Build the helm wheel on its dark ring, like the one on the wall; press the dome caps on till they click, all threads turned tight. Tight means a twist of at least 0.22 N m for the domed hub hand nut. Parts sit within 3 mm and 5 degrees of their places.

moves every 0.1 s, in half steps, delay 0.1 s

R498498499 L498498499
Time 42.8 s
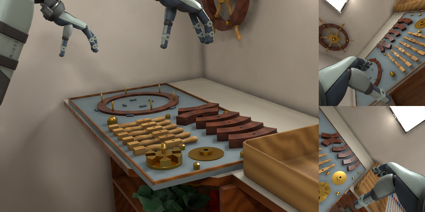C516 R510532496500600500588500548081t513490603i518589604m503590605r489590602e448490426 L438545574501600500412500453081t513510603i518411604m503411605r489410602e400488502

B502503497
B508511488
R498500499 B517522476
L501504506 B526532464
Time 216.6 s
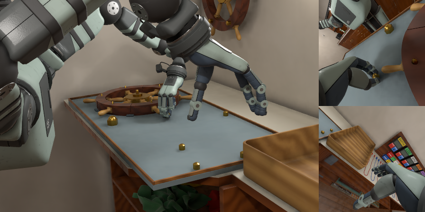C516 R521548416500600500598500521081t513490603i518589604m503590605r489590602e441521389 L498599593500600499545501589008t512470604i521451605m505449605r492466553e456517597

L485438521
L466444550497500500500t502490497r500500498
L450460575496500502500
L446478583495502503500i499506498r500500498
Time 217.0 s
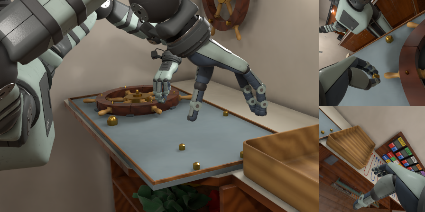C516 R521548415500600500598500521081t513490603i518589604m503590605r489590602e441521389 L492588602500600498545502589008t513471604i520451605m505450605r492466550e447514603

L454492574
L470506548497500503500
L485514521r500499498
L493512505
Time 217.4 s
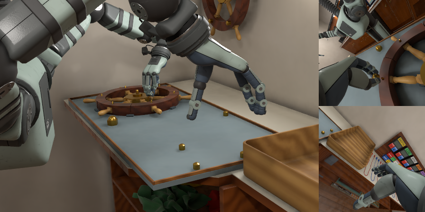C516 R521547416500600500598500521081t513490603i518589604m503590605r489590602e442521389 L485589613498600495545505589008t513471604i520451605m505450605r492466549e443518609

hold
hold
Lr500499499
L498500499
L498504499500500497500
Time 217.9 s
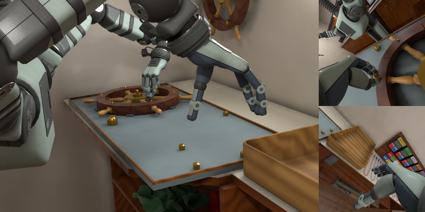C516 R521547416500600500598500521081t513490603i518589604m503590605r489590602e442521389 L485589613498600496545505589008t513471604i520451605m505450605r492465547e443518609

L498506499
L497508497498500499500
L497508497
L497510500
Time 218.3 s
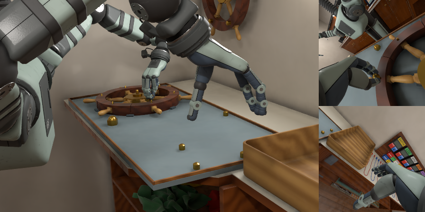C516 R521547416500600500598500521081t513490603i518589604m503590605r489590602e442521389 L485591613499600495545505589008t513471604i520451605m505450605r492464547e444518609

L497508500
L498508499
L498506499
hold
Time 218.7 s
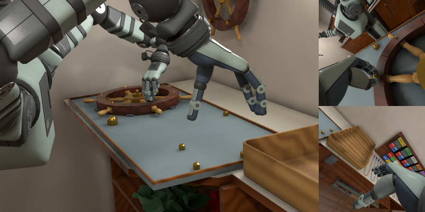C516 R521547416500600500598500521081t513490603i518589604m503590605r489590602e442521389 L485593613499600495545505589008t513471604i520451605m505450605r492464547e445519609

hold
L497500500
hold
hold
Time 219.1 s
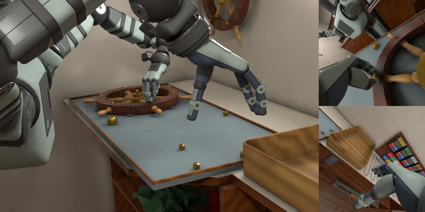C516 R521547416500600500598500521081t513490603i518589604m503590605r489590602e442521389 L485593613499600495545505589008t513471604i520451605m505450605r492464547e445519609

hold
L498502499t501495499i499503499m500503499
Lt500499500i500501500m500501500
Lt500501500i500499500m500499500
L497500500i500499500
L497498500t500501500i500499500m500498500
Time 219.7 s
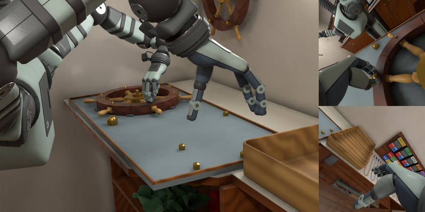C516 R521548416500600500598500521081t513490603i518589604m503590605r489590602e442521389 L485593613499600495545505589011t513472605i521450606m505449605r492464547e445519609

L497496500t500501500i500498500
L497486497504500498500t500505500i500494500m500495500
L497476497505500497500t500506500i500493500m500494500r500501504
L495472496505502497500m500495500r500502505
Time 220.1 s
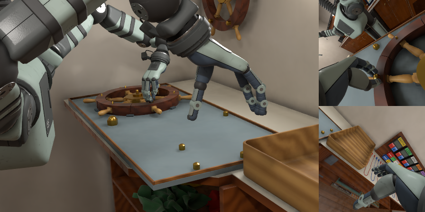C516 R521547416500600500598500521081t513490603i518589604m503590605r489590602e442521389 L485591613500600497545503589019t513476605i521445606m505445605r492465547e444516607

L497478497506502499500i499498500m500498500r500502506
L498488499503500500500r500501505
Lr500500504
hold
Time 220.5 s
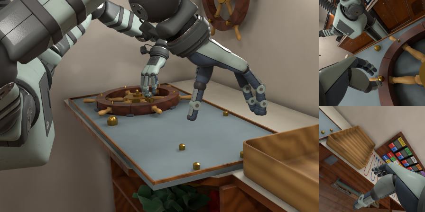C516 R521548416500600500598500521081t513490603i518589604m503590605r489590602e442521389 L485588612500600499545501589024t513479605i520443606m505442605r492467554e444514606

hold
L494496495t500497500i500503500m500502500
L492494491t500494500i500506500m500505500
L494496492503500500500i500507500m500505500
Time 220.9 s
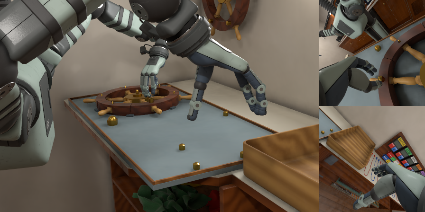C516 R521547416500600500598500521081t513490603i518589604m503590605r489590602e442521389 L485588612500600499545501589020t513477605i520445606m505444605r492466555e443513605

L497502497t500494500i500507500m500505500
L498504499500500500500t500495500i500507500m500505500
L497504500t500495500i500507500m500505500
L497506500t500495500i500507499m500505500
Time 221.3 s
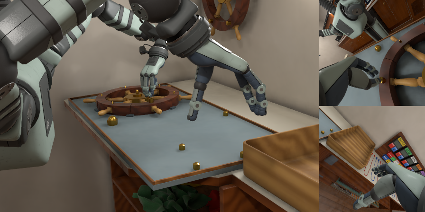C516 R521548416500600500598500521081t513490603i518589604m503590605r489590602e442521389 L484588611500600500545500589006t513470605i520453606m505450605r492466555e444513604

L497508500t500495500m500505500
L498512499t500494500m500505500
L498516499t500498499m500501499
L497518500t500493497i499504499m500502498
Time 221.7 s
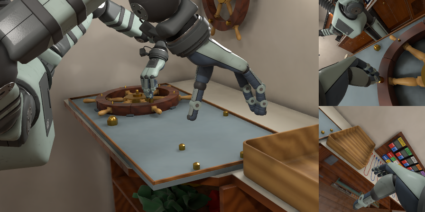C516 R521547416500600500598500521081t513490603i518589604m503590605r489590602e442521389 L485590611501600500545500589000t513468606i520458605m505456605r492466555e445513604

L497522500t501491496m500502498r500500498
L497524497t501491497
L497524497r500500498
Lr500499498
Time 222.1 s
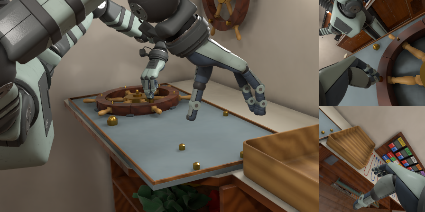C516 R520547416500600500598500521081t513490603i518589604m503590605r489590602e442521389 L485590612502600501545498589000t513467604i519460605m505457604r492466553e446513603

hold
hold
L496512492
L500502479t500497499i500497500m500496501
L508496450t500505500i501489501m500489502r500501502
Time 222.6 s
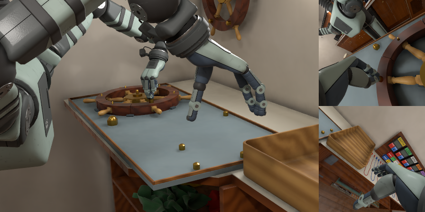C516 R521548416500600500598500521081t513490603i518589604m503590605r489590602e442521389 L485590611501600501545499589000t514469605i519460605m505457604r492465552e446513603

L516494415t498509499i501483501m500485502r500501503
L522498386t496507499i500484501m500487501r500501503e522470445
L526498378t499507500i500490500m500493500r500500502
L526502378
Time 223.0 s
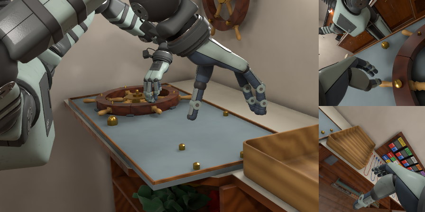C516 R521548415500600500598500520081t513490603i518589604m503590605r489590602e441521389 L489590593500600500545500589022t513478605i520444606m505443605r492466555e450507592

L526506381
L529506381
L528506380
L528504380
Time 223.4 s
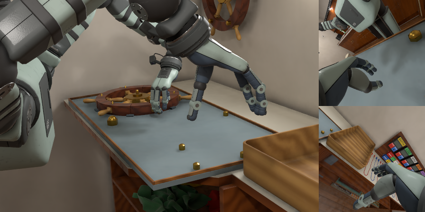C516 R521547416500600500598500521081t513490603i518589604m503590605r489590602e442521389 L496591568500600500545500589026t513480605i520441606m505441605r492466555e455505580

L528504380
L529504381
L527506384
L524506393
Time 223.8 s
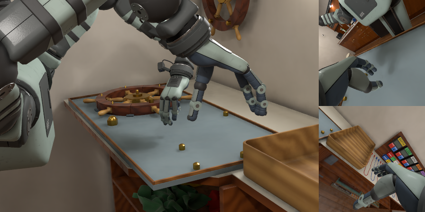C516 R521548415500600500598500521081t513490603i518589604m503590605r489590602e441521389 L502592542500600500545500589026t513480605i520441606m505441605r492466555e461507569

L520510407
L513518438
L506522471
L501516493
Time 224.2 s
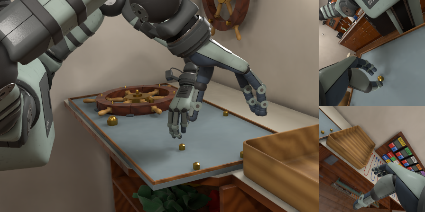C516 R521548415500600500598500521081t513490603i518589604m503590605r489590602e441521389 L506595525500600500545500589026t513480605i520441606m505441605r492466555e466511563

hold
hold
hold
L497504503
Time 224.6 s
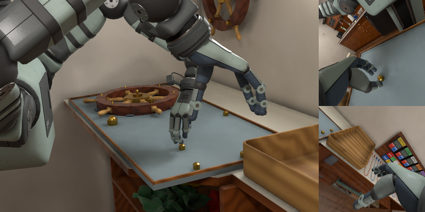C516 R521547416500600500598500521081t513490603i518589604m503590605r489590602e441521389 L507596525500600500545500589026t513480605i520441606m505441605r492466555e466511563

L497510503497500500500
L497518503
L497520503
L497518500
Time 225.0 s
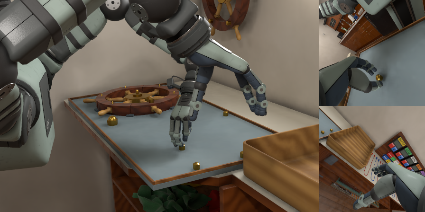C516 R521548416500600500598500521081t513490603i518589604m503590605r489590602e441521389 L507599525500600499545501589026t513480605i520441606m505441605r492466555e467513563

L497514500
hold
hold
hold
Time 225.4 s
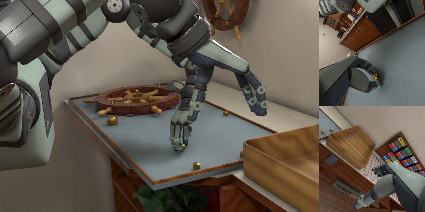C516 R521548415500600500598500521081t513490603i518589604m503590605r489590602e441521389 L507601525500600499545501589026t513480605i520441606m505441605r492466555e468514562

Lt500494500i500505500m500504500
Lt500493500i500506500m500505500
Lt500493500i500506500m500505500
Lt500494500i500506500m500505500
Lt500494500i500506500m500505500
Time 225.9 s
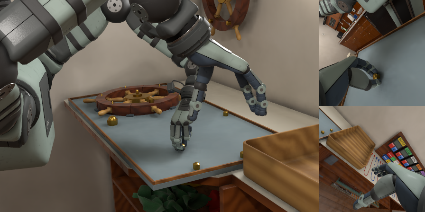C516 R521548415500600500598500521081t513490603i518589604m503590605r489590602e441521389 L507601525500600499545501589013t513473605i520448606m505447605r492466555e468514562

Lt500494500i500507500m500505500
Lt500497499i500503499m500501500
Lt500492497i499504498m500502498r500500499
Lt501488495i498505497m500504497r500500497
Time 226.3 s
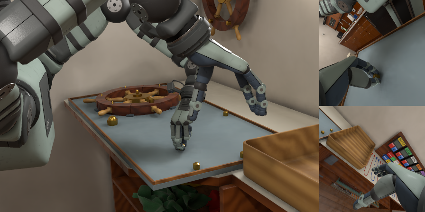C516 R521548415500600500598500521081t513490603i518589604m503590605r489590602e441521389 L507601525500600499545501589010t513472605i521451606m505449606r492466555e468514562

Lt501488496
L496492505m500505498
L492480509r500500498
L480472530r500500498
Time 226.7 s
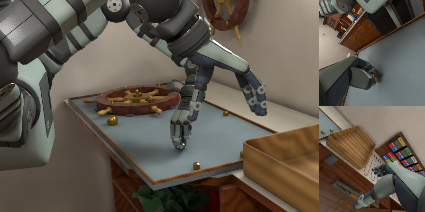C516 R521548415500600500598500521081t513490603i518589604m503590605r489590602e441521389 L506600526500600499545501589008t513470605i520450605m505449605r492466552e467513563

L464472561r500500498
L448476590
L438482605r500500498
L435484612499500502500
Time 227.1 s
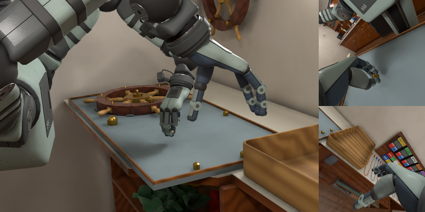C516 R521547416500600500598500521081t513490603i518589604m503590605r489590602e441521389 L497595542500600499545501589008t513470605i520450605m505449605r492466550e459504568

L435486612e457472545
L435486612499500502500r500499498
L433486611
L433486611
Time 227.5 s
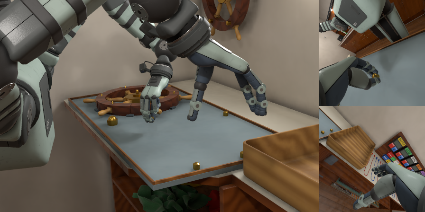C516 R521548416500600500598500521081t513490603i518589604m503590605r489590602e442521389 L483592565500600497545503589008t513470605i520450605m505449605r492465548e450499577

L435486612499502502500
L435486612r500499499
L435486612
L435484612500500503500
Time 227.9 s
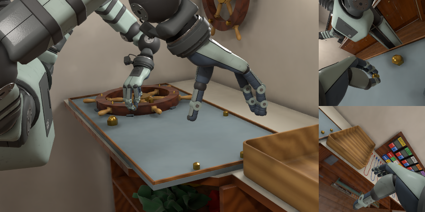C516 R521548416500600500598500521081t513490603i518589604m503590605r489590602e442521389 L470589588500600496546504589008t513470605i520450605m505449605r492464547e443497584

L435484612
L439488608
L444492599499502502500
L454502577
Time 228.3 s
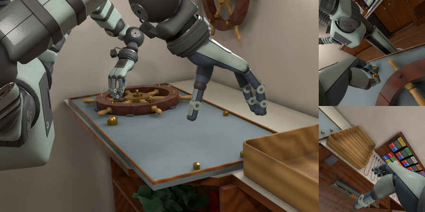C516 R521547416500600500598500521081t513490603i518589604m503590605r489590602e442521389 L457587610499600495546505589008t513470605i520450605m505449605r492464547e438499593

L472514547
L486518520
hold
hold
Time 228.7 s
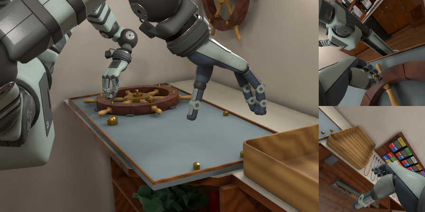C516 R521548416500600500598500521081t513490603i518589604m503590605r489590602e442521389 L453590616498600495546506589008t513470605i520450605m505449605r492464547e439502596

L498498499
hold
L499502502
L500506500504500501500
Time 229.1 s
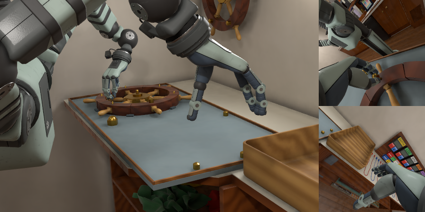C516 R521547416500600500598500521081t513490603i518589604m503590605r489590602e442521389 L453590616498600495546505589008t513470605i520450605m505449605r492464547e439502596

L500508500
L498508499
L498508499
L497508500
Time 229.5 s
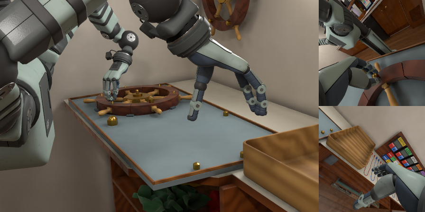C516 R521548416500600500598500521081t513490603i518589604m503590605r489590602e442521389 L453591616497600497546504589008t513470605i520450605m505449605r492464547e442503595

L499508502
L500508500
L498506499
hold
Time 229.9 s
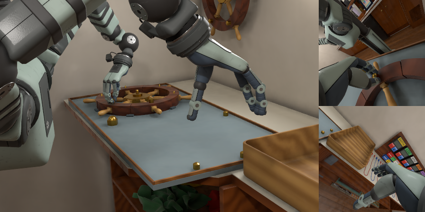C516 R521547416500600500598500521081t513490603i518589604m503590605r489590602e442521389 L453593616497600497546504589008t513470605i520450605m505449605r492464547e443503595

hold
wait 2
Lt501495498i500503499m500502499
L500502500t501500500i500501500m500501500
Lt500501500i500499500m500499500
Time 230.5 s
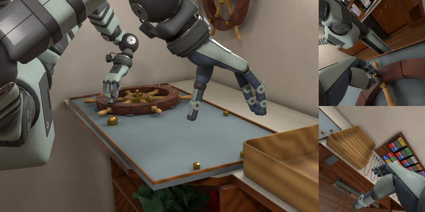C516 R521547416500600500598500521081t513490603i518589604m503590605r489590602e442521389 L453593616498600497546504589009t513471604i520450605m505449605r492464547e443504595

L497500500
L497498500t499501500i499499500m500498500
L497494500t500501500i500499500
L498486499501498498500t500505500i500495500m500495500
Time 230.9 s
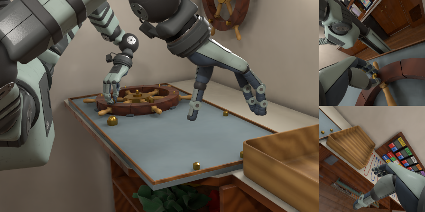C516 R521548416500600500598500521081t513490603i518589604m503590605r489590602e442521389 L453593616497600497546504589012t513472605i520448606m505447605r492464547e443503595

L497478497503498497500t500507500i500493499m500494500r500501504
L495474496504500495500i500495500r500501505
L495478496m500498500r500500506
L496488499501500498500t500501500m500501500r500501505
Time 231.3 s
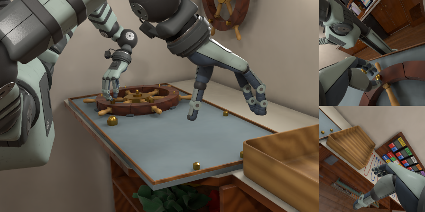C516 R521547416500600500598500521081t513490603i518589604m503590605r489590602e442521389 L453589616500600499546501589024t513478605i520442605m506441605r492465550e440500592

Li500501500r500501504
hold
hold
L497496495t500497500i500503500m500501500
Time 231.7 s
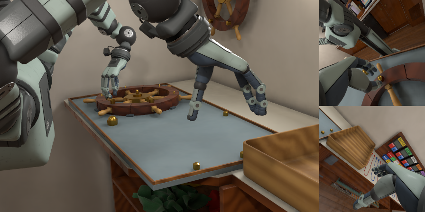C516 R521547416500600500598500521081t513490603i518589604m503590605r489590602e442521389 L453588616500600499545501589024t513479605i520443606m505443605r492466555e440500592

L495494491t500494500i500506500m500505500
L494496492501500498500
L495502496t499495500i500506500m500505500
L498504499t499495500i500506500m500505500
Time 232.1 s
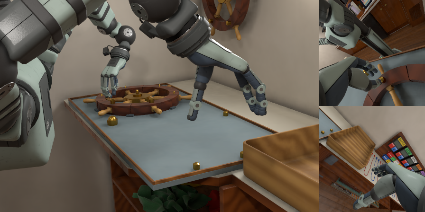C516 R521548416500600500598500521081t513490603i518589604m503590605r489590602e442521389 L452587615501600500545500589014t513474605i520448606m505447605r492466555e441499590

L499504502t500495500i500506500m500505500
L499506502t500495500i500507500m500505500
L497510500t500495500i500506500m500505500
L497514500t500494500m500505500
